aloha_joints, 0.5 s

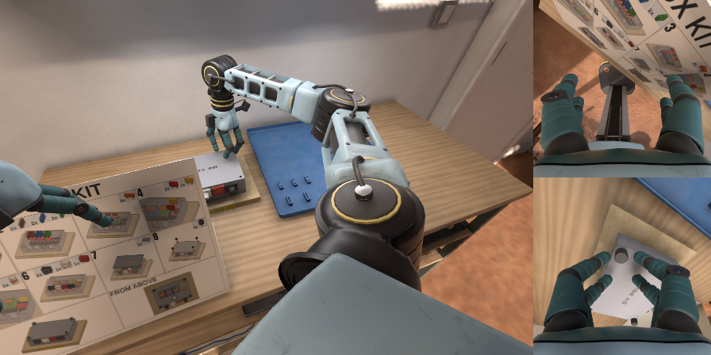R joints 71 72 -65 75 -93 93 16, 489 -491 100, 2 8 -100, -97 24 0, 29, tips 19 -23 131, 19 23 131, -19 23 131, -19 -23 131. L joints 115 7 -89 83 -66 96 -12, 409 -53 266, 0 0 -100, 0 -100 0, 112, tips 19 66 131, 19 -66 131, -19 -66 131, -19 66 131. Torso joints 690. Base. Head -59 45. Camera 96 -72 542, 36 -60 -71, -86 -51 0
[2.001, 0.114, -1.556, 1.457, -1.152, 1.678, -0.201, 1.00, 0.019, 0.066, 0.131, 0.019, -0.066, 0.131, -0.019, -0.066, 0.131, -0.019, 0.066, 0.131, 1.233, 1.251, -1.142, 1.309, -1.622, 1.621, 0.279, 0.26, 0.019, -0.023, 0.131, 0.019, 0.023, 0.131, -0.019, 0.023, 0.131, -0.019, -0.023, 0.131, 0.690, 0.000, 0.000, 0.000, -1.031, 0.786]

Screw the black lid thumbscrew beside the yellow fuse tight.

[1.999, 0.114, -1.557, 1.459, -1.154, 1.676, -0.200, 1.00, 0.019, 0.066, 0.131, 0.019, -0.066, 0.131, -0.019, -0.066, 0.131, -0.019, 0.066, 0.131, 1.291, 1.256, -1.223, 1.304, -1.638, 1.696, -1.083, 0.26, 0.019, -0.023, 0.132, 0.019, 0.022, 0.131, -0.019, 0.022, 0.131, -0.019, -0.022, 0.131, 0.691, 0.000, 0.000, 0.000, -1.031, 0.786]
